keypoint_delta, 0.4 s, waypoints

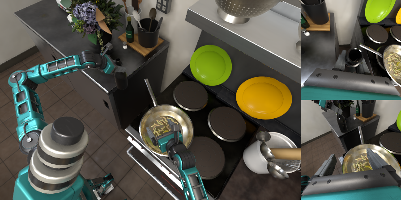R 79 730 288, -35 50 79, 91 0 41, 94. L -116 724 620, 62 68 40, 55 0 -84, 30. Camera 930, 5 86 50, 100 -5 0

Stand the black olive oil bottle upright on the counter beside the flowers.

R500500500 L440527583441501579463500518
